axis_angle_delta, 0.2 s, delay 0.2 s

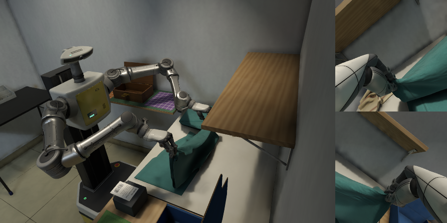R 752 -158 240, 44 4 -90, 89 8 44, 0, tips 17 41 135, 26 53 135, 7 54 135, -11 51 132. L 779 264 132, 45 0 -89, -89 -1 -45, 1, tips 17 -40 135, 26 -55 136, 10 -58 137, -11 -52 132. Base. Camera 1143 -789 904, -45 73 -52, 87 48 -10

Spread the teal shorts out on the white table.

right position: 5.2 0.1 0.3; rotation: -0.09 0.33 -0.94 3.4; thumb: 0.6 4.3 -2.3; index: -0.9 -2.4 -1.2; middle: -0.1 -1.1 -0.6; ring: 0.0 0.0 0.0
left position: 3.8 0.1 0.2; rotation: 0.00 1.00 0.01 1.4; gripper: 0.0; thumb: 0.6 -4.3 -2.3; index: -0.7 2.4 -1.2; middle: -0.5 1.7 -0.9; ring: 0.0 0.0 0.0
